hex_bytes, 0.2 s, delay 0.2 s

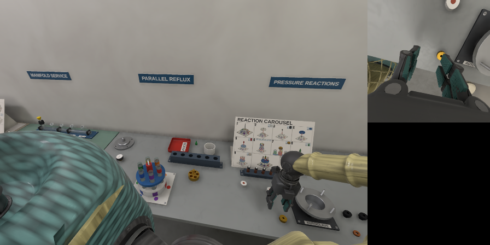R 368 684 426, -1 100 0, 98 1 -20, 48. Base. Camera 789, -2 54 84, 100 4 0

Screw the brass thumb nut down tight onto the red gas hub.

7EA887860800800800919800800800
